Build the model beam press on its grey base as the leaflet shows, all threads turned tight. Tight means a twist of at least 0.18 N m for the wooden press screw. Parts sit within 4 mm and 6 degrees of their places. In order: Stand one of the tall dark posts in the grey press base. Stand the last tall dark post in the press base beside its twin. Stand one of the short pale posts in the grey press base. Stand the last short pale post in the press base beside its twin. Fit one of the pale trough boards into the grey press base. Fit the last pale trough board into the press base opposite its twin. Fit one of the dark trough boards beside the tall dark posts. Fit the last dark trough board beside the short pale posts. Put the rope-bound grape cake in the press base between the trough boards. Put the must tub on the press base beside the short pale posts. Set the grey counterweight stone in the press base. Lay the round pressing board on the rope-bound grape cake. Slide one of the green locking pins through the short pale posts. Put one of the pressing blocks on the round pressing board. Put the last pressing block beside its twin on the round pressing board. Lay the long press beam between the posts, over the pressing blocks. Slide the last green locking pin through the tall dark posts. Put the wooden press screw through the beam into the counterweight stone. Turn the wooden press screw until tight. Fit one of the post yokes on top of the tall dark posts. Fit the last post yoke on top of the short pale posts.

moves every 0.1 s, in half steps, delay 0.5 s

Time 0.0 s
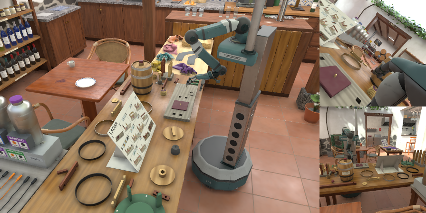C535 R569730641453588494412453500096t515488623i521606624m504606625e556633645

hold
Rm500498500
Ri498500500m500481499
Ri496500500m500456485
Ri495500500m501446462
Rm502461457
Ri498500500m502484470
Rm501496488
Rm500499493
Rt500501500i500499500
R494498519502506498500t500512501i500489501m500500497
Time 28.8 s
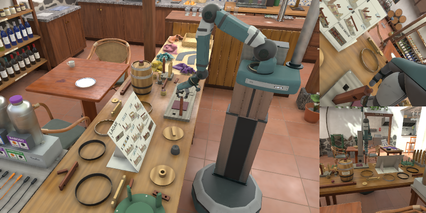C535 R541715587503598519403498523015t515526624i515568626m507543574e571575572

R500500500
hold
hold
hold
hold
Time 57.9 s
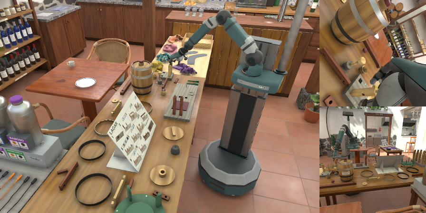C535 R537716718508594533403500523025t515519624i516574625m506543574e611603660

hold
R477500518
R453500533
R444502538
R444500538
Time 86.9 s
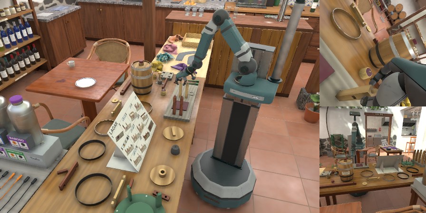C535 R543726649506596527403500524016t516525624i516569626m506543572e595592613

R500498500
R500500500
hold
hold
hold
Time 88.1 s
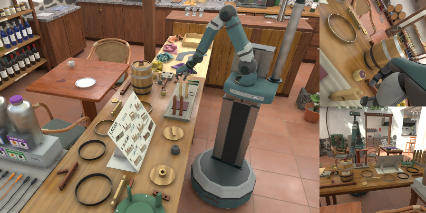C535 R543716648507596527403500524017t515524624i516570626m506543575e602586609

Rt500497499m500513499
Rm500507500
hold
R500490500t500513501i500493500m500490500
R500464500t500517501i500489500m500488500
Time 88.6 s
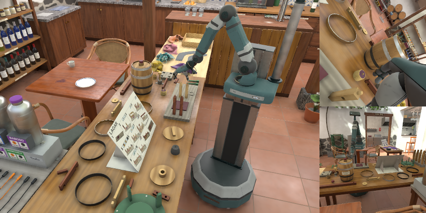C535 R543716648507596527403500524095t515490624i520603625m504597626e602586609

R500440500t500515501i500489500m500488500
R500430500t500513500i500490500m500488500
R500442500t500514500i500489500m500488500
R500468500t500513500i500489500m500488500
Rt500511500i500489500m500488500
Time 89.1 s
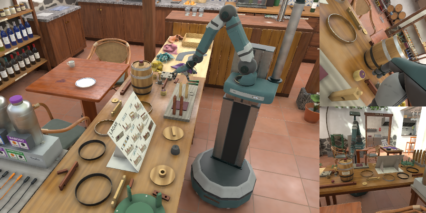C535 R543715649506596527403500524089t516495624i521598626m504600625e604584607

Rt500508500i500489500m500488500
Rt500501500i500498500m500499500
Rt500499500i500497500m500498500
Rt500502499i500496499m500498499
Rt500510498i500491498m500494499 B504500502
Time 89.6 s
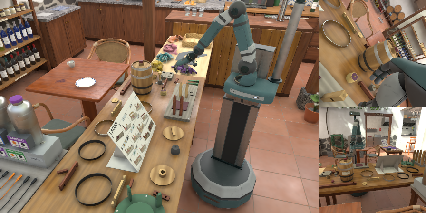C535 R543701648506596527403500524049t515517624i521580626m504581625e613580601

Rt500502500i500497500m500499500 B510500505
Rt500507499i500495500m500498500 B517500508
Rt500500501i500500501m500499500 B524500511
Rt500497501i500503501 B531500514
Ri500504500 B536501517
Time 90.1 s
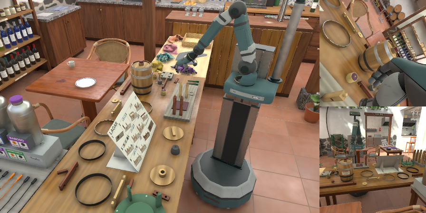C535 R543701648506596527403500524034t515523624i521571625m504573625e613580601

B542501519
B547501520
R500500498 B553501522
B557501525
B561502527
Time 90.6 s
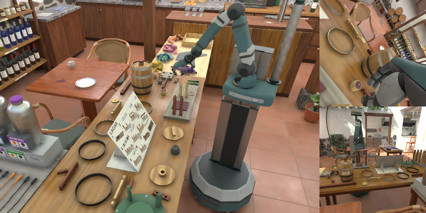C535 R535701634505596527402500521029t515526624i521569626m504570625e606580587

B564502529
B567502529
B569502529
B570502531
B572502532
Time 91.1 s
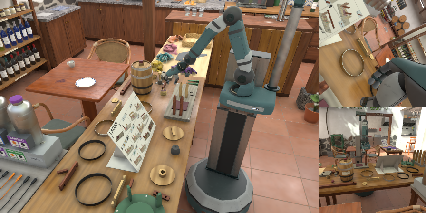C535 R519701599503596527401500512031t515524625i521570625m504570625e593580557

R500500498 B573502532
B572502532
B571502531
B569502531
B567502530
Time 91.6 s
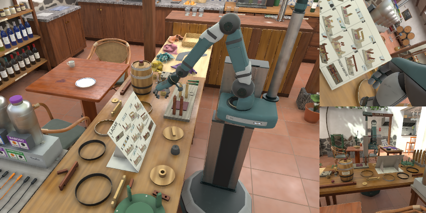C535 R503701550500596527400500500031t515524625i521570625m504570625e581580517

B564502528
B561502526
B557502525
B553502522
B548501519
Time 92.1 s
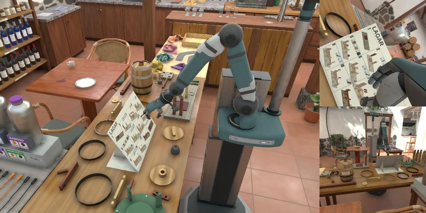C535 R492702498497596527401500488031t515524625i521570625m504570625e574580475

B542501517
R501500503 B536501516
B529501513
B523501509
B517501506
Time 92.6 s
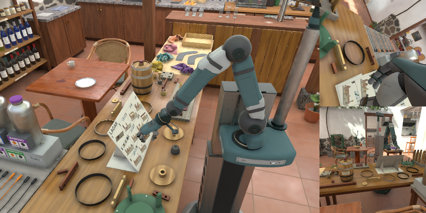C535 R488702455494596527402500478031t515524625i521570625m504570625e572580442

B510501504
hold
hold
hold
hold
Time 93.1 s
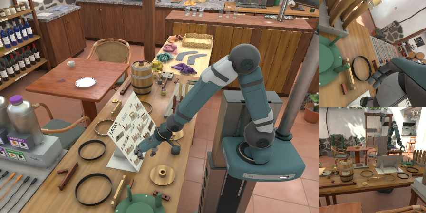C535 R488702433493596526404500473031t515524625i521570625m504570625e572580425

hold
hold
hold
R478520499491510500500 B500500500
R454542499482522501500
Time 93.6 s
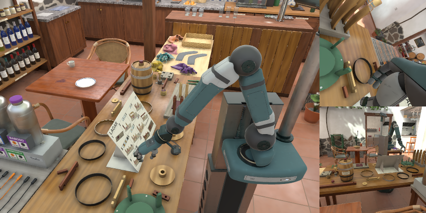C535 R488702431493596526404500473031t515524625i521570625m504570625e572580425

R441552500478526499500
R437552498478526499500
R439552499478528501500
R439552499479528504500
R438552501479528502500
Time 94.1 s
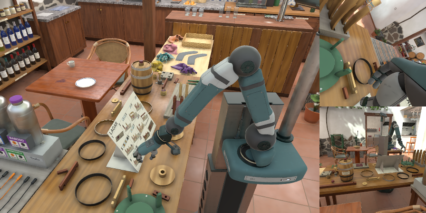C535 R485705431494597522402499478031t515524625i521570625m504570625e565583425

R438552501478528501500
R438554501478528501500
R440558502479526502500
R449570501483522503500
R462580503488518503500
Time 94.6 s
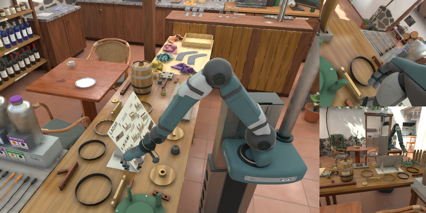C535 R468719430497600503400497505031t515524625i521570625m504570625e546596427

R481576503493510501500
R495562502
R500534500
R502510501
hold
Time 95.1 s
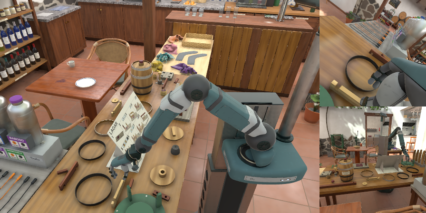C535 R453736429496599485404500528031t515524625i521570625m504570625e531613428

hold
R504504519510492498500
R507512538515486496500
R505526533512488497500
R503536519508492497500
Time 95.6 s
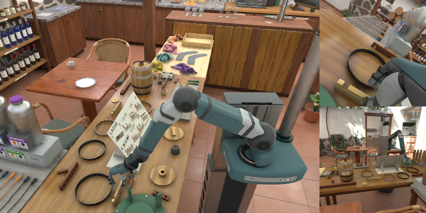C535 R451747429495598483405500531031t515524625i521570625m504570625e527620429

R502536510504496500500
R500526504
R501514503
hold
hold
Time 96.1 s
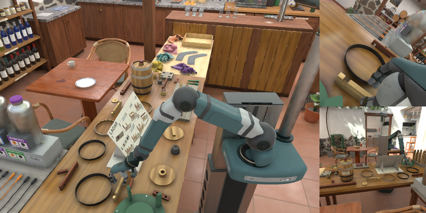C535 R452751436498600491403500524031t515524625i521570625m504570625e526624432

hold
Rt500506500i500496501m500496501
hold
Rt500506500i500495500m500495500
Rt500505500i500493500m500494500
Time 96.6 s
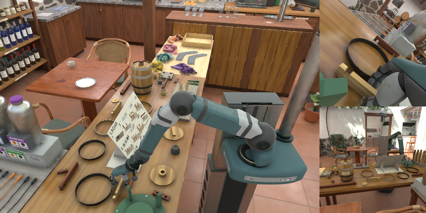C535 R453756437498600493403500523031t515524625i521570625m504570625e524627432

Rt500504500i500493500m500494500
Rt500505500i500493500m500495500
Rt500505500i500493500m500494500
Rt499505500i500493500m500494500
Rt500501500i500496499m500499500
Rt501509497i500493497m500498498
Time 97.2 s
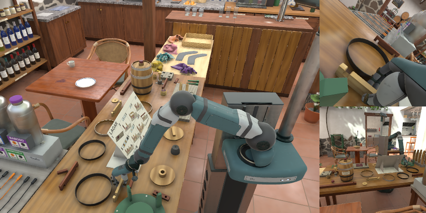C535 R453756437498600493403500523015t516532625i521561626m504562626e524627432

Rt502517494i499489495m500496497
Rt502522491i499486494m500494497
R498492499t502521492
R498480499i499484494m500493497
R500462500
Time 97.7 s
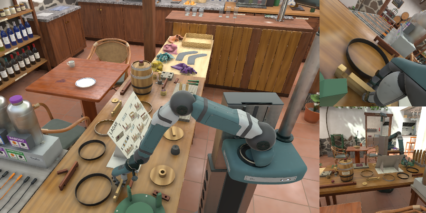C535 R453756437498600493403500523009t515534625i521557626m504558626e524627432

R500446500
R502430496
R504416491501498498500
R509410475501494498500
R515414456500492500500
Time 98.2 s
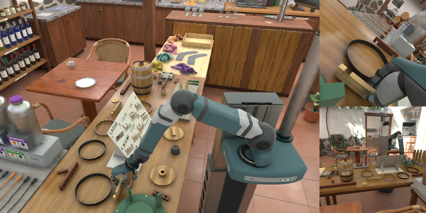C535 R452752436498600493403500523007t515536624i521557626m504558625e526623432

R522424442500490500500
R528432432500488500500
R533436427500486500500
R534438428501486498500
R536440429499486497500
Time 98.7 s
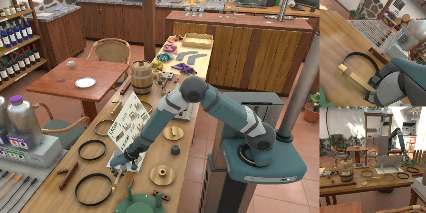C535 R454730431498600493402500519007t515536624i521557626m503558625e536607428

R536440429498486499500
R535446437500488500500
R529456449500490500500
R520470465500494500500
hold
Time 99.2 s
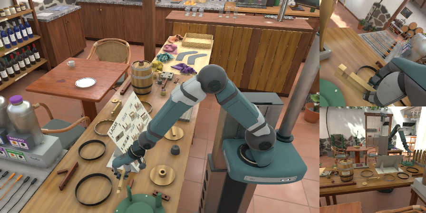C535 R463712413499600493400500506007t515536624i521557626m503558625e549593420

R502498495
R499500497501500498500
hold
R501500498500500500500
B499500499
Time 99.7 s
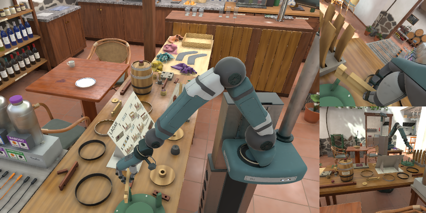C535 R470703402499600492400499499007t515536624i521557626m503558625e559586417

B494500498
B488500495
B482500493
B476500491
B470500489
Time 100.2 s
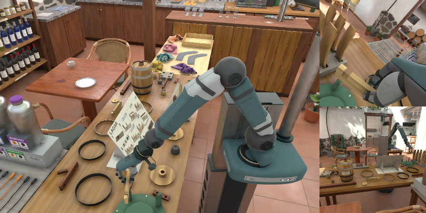C535 R470703402500600492400500498007t515536624i521557626m503558625e559586417

B464500486
B459501483
B454501481
B449501481
B445501479
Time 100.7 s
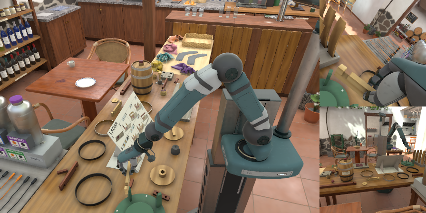C535 R469703417500600492400500502007t515536624i521557626m503558625e558586429

R501498504 B441501476
B438501475
B434502473
B432502472
R500500500 B430502472
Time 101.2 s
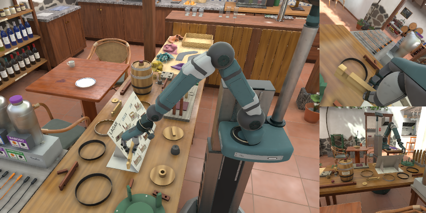C535 R469703453499600492400500509007t515536624i521557626m503558625e559586459

B429502472
B428502471
B427502471
B427502471
B428502471
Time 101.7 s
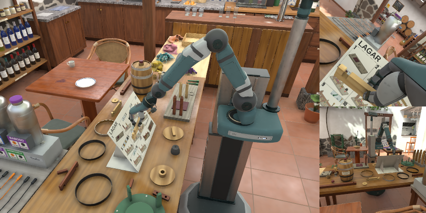C535 R473703503499600493402500519007t515536624i521557626m503558625e563586500

B429502471
B431502472
B433502474
B435502475
B438502476
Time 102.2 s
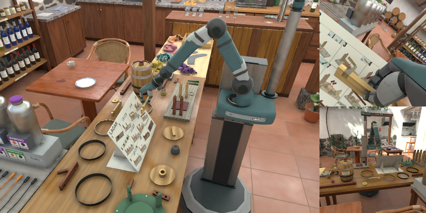C535 R484703557498600493405500530007t515536624i521557626m503558625e573586543

B443501478
B447501479
B452501480
B456501482
R500500498 B461501485
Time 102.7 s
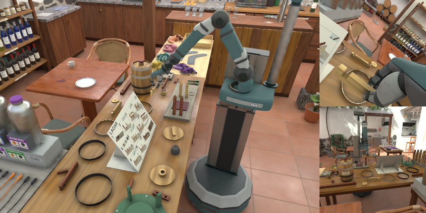C535 R499703605497600493408500540007t515536624i521557626m503558625e586586582

B467501487
B473501490
B478501492
B485500495
B491500497
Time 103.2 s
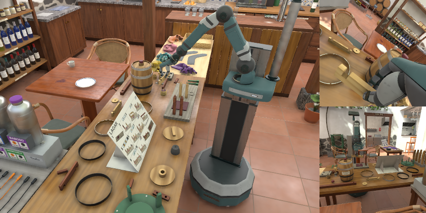C535 R513703638496600493411500547007t515536624i521557626m503558625e598586609

hold
hold
hold
hold
hold
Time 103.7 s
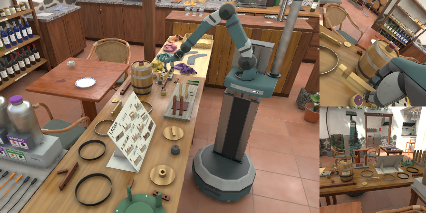C535 R519703651496600493413500549007t515536624i521557626m503558625e603586619

hold
hold
R502504496
R503530475500496500500t501520493i499483493m501494498
R507558453500492500500
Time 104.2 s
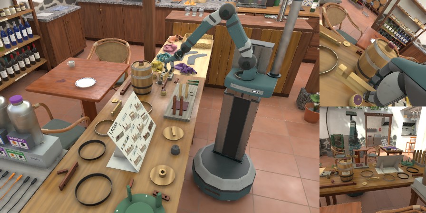C535 R519703651496600493413500549007t515536624i521557626m503558625e603586619

R508574441500490500500
R509580439500490502500
R515582438498490502500
R515580436498490500500
R515578436498488500500
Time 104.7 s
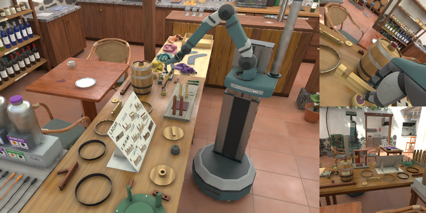C535 R520709646496600493411500546007t515535625i522556626m504558626e600588619

R518578440500490500500
R517566450498492502500
R512550462498494502500
R508526479500496500500
R503508492t503521492
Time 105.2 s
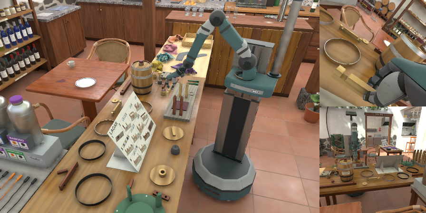C535 R523731629497600492407500537007t515535625i522556626m504558626e587598617

R500500498
hold
hold
hold
R503484506
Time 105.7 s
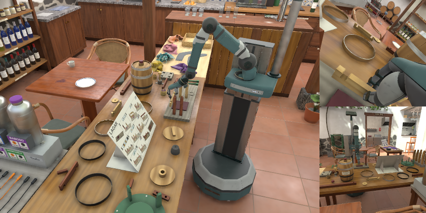C535 R526742621496600491405499532007t515535625i522556626m504558626e579605615

R507470513
R510464515502502500500
R509468513
R505482508502500498500
Rt504521492
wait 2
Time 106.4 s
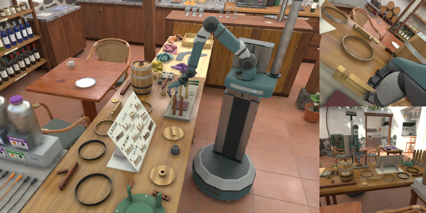C535 R527738623496600492406499533007t515535625i522556626m504558626e583601616

B504500500
R500498500 B513500500
B521500500
B520500500
B510500499
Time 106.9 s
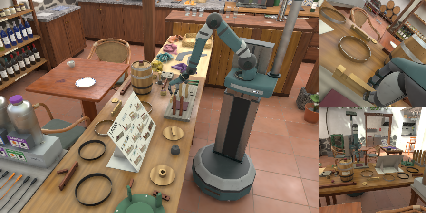C535 R528735624497600493406500533007t515535625i522556626m504558626e585599616

hold
hold
hold
hold
hold
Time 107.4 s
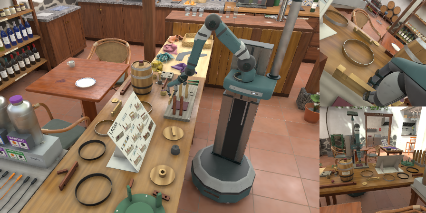C535 R524735617497600493405500533007t515535625i522556626m504558626e581599609

hold
hold
R500502500
R505516508t505521492m500493496
R507532513502500500500
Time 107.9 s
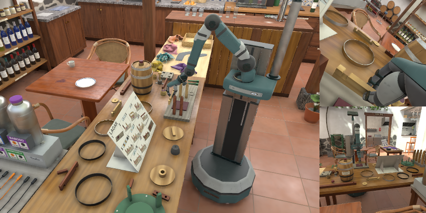C535 R524735618497600493406500533007t515535625i522556626m504558626e581599609

R507534513502500500500
R507528511
R507516507
R502506504500500500500
hold
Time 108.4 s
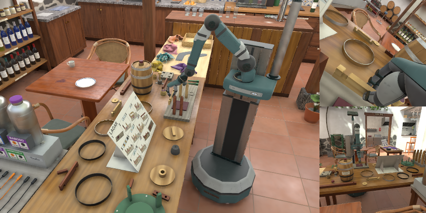C535 R525737619497600493406500533007t516535625i522556626m504557625e579602611

hold
R500502498504494498500
R498506498506490495500
R498512498506490495500
R498516498506492497500
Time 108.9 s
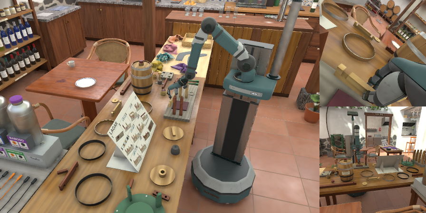C535 R526742621497600494406499533007t517535625i522556626m504557625e577605612

R500518498504494500500t502521492m501495498
R500516498
R500510498
hold
R500500500
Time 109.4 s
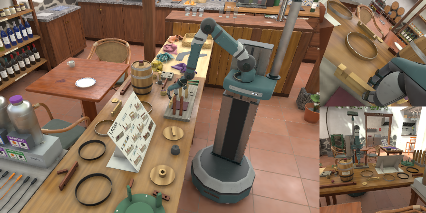C535 R526744621501600498404501527007t517535625i522556626m504557625e575607612

hold
hold
R500500502498504500500
R502502502496506500500
R502504502
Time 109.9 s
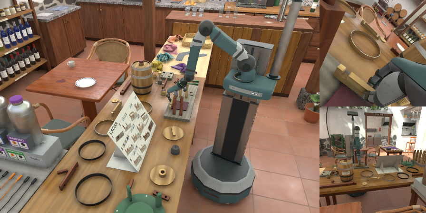C535 R526747621501600499403501526007t516535625i522556626m505557625e574609612

R500506502
R500506500
R500506500
R500504500
hold
hold
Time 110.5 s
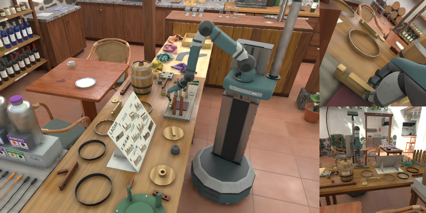C535 R526748621500600498404501528007t516535625i522556626m505557625e573609613

Rt502516494i498488495m500496498
Rt501506499i499496499m500499500
Rt500499500i500501500m500501500
Rt500497500i501503500m500503500
Rt500495500i501505500m500505500
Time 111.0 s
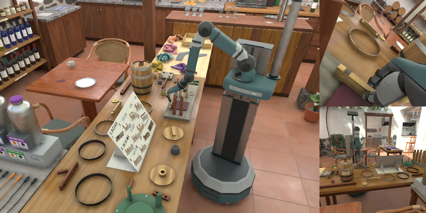C535 R526749621500600498404501528007t516535625i522556626m505557625e573610613

Rt500495499i500509499m500506500
Rt499498500i499505499m500503500
hold
R500498500
R500488500i500499500
